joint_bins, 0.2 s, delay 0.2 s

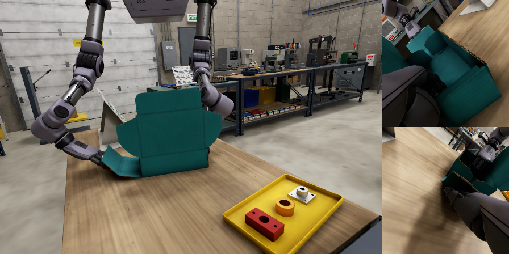R joints 8 13 58 50 -78 -114, 338 -298 7, 1 -3 -100, -9 100 -3, 26, tips 55 104 74, 30 143 98, 5 149 108, -20 143 99, -44 123 85. L joints -5 -8 76 31 -68 -98, 320 101 17, 6 0 -100, -9 100 0, 57, tips 15 -9 125, 24 -83 125, 5 -81 125, -13 -76 121, -34 -76 109. Torso joints 696. Base. Camera 1075 20 378, -95 8 -30, 11 99 -7

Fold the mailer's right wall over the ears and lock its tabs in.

120 126 150 125 121 140 74 128 128 128 128 128 128 128 128 128 128 129 127 128 128 128 128 128 128 128 128 128 148 128 128 128 128 128 128 128 128 128 128 128 128 128 128 128 128 128 128 128
